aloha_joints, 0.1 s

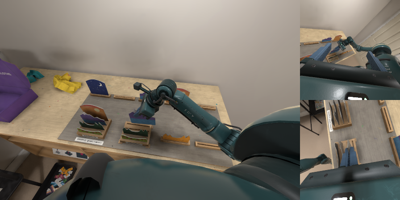R joints 20 27 -28 115 -131 83 -19, 443 -91 146, 29 51 -81, 87 -49 0, 2. L joints 54 52 -10 110 -57 82 0, 399 178 524, 11 -94 -32, -88 -24 40, 110. Torso joints 477. Base. Head -21 47. Camera 104 -28 605, 64 -24 -73, -35 -94 0
[0.941, 0.899, -0.168, 1.922, -0.987, 1.433, -0.007, 1.00, 0.348, 0.474, -0.484, 2.008, -2.284, 1.444, -0.332, 0.02, 0.477, 0.000, 0.000, 0.000, -0.362, 0.820]

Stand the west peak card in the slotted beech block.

[0.941, 0.899, -0.168, 1.923, -0.987, 1.433, -0.006, 1.00, 0.380, 0.411, -0.550, 1.991, -2.350, 1.452, -0.282, 0.00, 0.477, 0.000, 0.000, 0.000, -0.361, 0.817]
